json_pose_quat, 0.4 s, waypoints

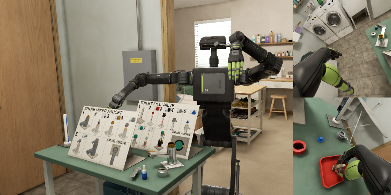R 416 -700 51, 0 0 -100, 56 -83 0, 9, tips 16 34 124, 24 58 126, 6 58 125, -10 43 56, -22 41 51. L 568 162 421, 0 0 -100, -100 0 0, 96, tips 15 12 123, 21 -106 124, 4 -106 125, -13 -107 122, -28 -104 102. Base. Camera 2062 265 572, -92 -36 -16, -36 93 -5
{"right": {"position": [0.416, -0.700, 0.051], "rotation": [0.000, 0.956, 0.292, 0.001], "gripper": 0.009, "thumb": [0.016, 0.034, 0.124], "index": [0.024, 0.058, 0.126], "middle": [0.006, 0.058, 0.125], "ring": [-0.010, 0.043, 0.056], "little": [-0.022, 0.041, 0.051]}, "left": {"position": [0.568, 0.162, 0.421], "rotation": [0.000, 0.707, -0.707, -0.001], "gripper": 0.096, "thumb": [0.015, 0.012, 0.123], "index": [0.021, -0.106, 0.124], "middle": [0.004, -0.106, 0.125], "ring": [-0.013, -0.107, 0.122], "little": [-0.028, -0.104, 0.102]}, "base": [0.000, 0.000, 0.000]}

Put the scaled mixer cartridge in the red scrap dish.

{"right": {"position": [0.416, -0.701, 0.049], "rotation": [-0.001, 0.956, 0.293, 0.000], "gripper": 0.027, "thumb": [0.016, 0.023, 0.124], "index": [0.024, 0.070, 0.126], "middle": [0.006, 0.069, 0.125], "ring": [-0.010, 0.043, 0.059], "little": [-0.022, 0.041, 0.054]}, "left": {"position": [0.568, 0.161, 0.421]}}
